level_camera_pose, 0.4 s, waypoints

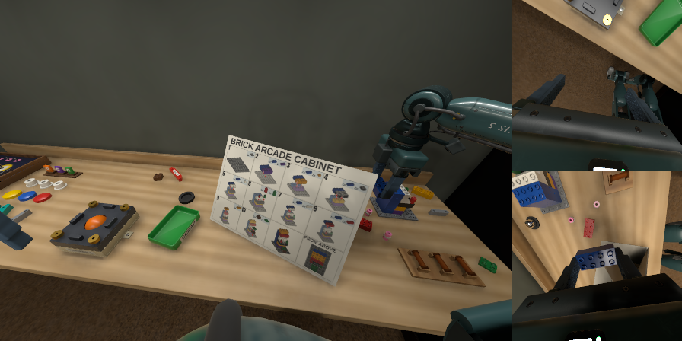R 333 304 349, 1 100 1, -15 1 -99, 62. L -435 254 147, 1 100 1, 99 -1 14, 110. Base. Camera 1355, 0 59 80, 100 0 0
R583576337501600501485501401062 L391563287501600501599499514110 B500500500

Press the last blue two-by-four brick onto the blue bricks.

R583576337501600501485501401052 L392563287501600501599499514110 B522452500
